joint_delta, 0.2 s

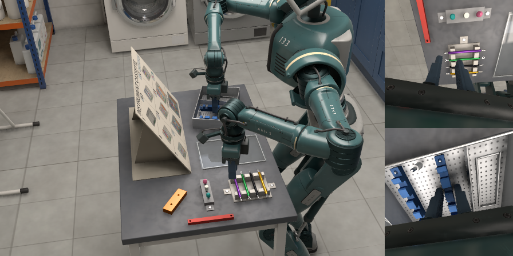R joints 92 30 -111 120 -99 73 99, 345 -87 840, 0 -1 -100, -14 -99 1, 23. L joints 78 98 -75 131 94 -91 25, 290 392 950, 0 0 -100, -13 -99 1, 26. Torso joints 366. Base. Camera 307 1523 1968, 6 -79 -60, -100 -4 -5

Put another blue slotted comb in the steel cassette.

R500500500500500500500503 B500500500
